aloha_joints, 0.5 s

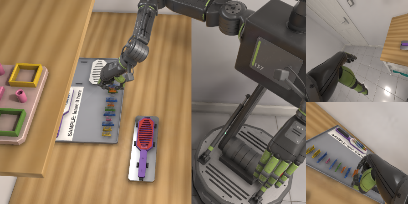R joints 78 80 -85 115 48 -82 88, 446 -446 63, 1 0 -100, 66 -75 0, 9, tips 18 29 106, 18 63 108, 7 43 69, -10 40 62, -22 39 56. L joints 117 48 -76 105 85 -98 56, 463 199 352, 0 0 -100, -100 0 0, 96, tips 15 12 123, 21 -106 124, 4 -106 125, -13 -107 122, -28 -104 102. Torso joints 343. Base. Camera 938 279 1087, -43 -44 -79, -70 71 -1
[2.042, 0.846, -1.323, 1.837, 1.490, -1.714, 0.971, 1.00, 0.015, 0.012, 0.123, 0.021, -0.106, 0.124, 0.004, -0.106, 0.125, -0.013, -0.107, 0.122, -0.028, -0.104, 0.102, 1.362, 1.397, -1.481, 2.008, 0.836, -1.428, 1.543, 0.10, 0.018, 0.029, 0.106, 0.018, 0.063, 0.108, 0.007, 0.043, 0.069, -0.010, 0.040, 0.062, -0.022, 0.039, 0.056, 0.343, 0.000, 0.000, 0.000]

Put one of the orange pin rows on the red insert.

[2.042, 0.848, -1.322, 1.840, 1.490, -1.713, 0.973, 1.00, 0.015, 0.012, 0.123, 0.021, -0.106, 0.124, 0.004, -0.106, 0.125, -0.013, -0.107, 0.122, -0.028, -0.104, 0.102, 1.429, 1.021, -1.503, 2.001, 0.850, -1.713, 1.802, 0.07, 0.017, 0.030, 0.106, 0.018, 0.062, 0.107, 0.007, 0.043, 0.070, -0.010, 0.041, 0.062, -0.021, 0.039, 0.056, 0.343, 0.000, 0.000, 0.000]
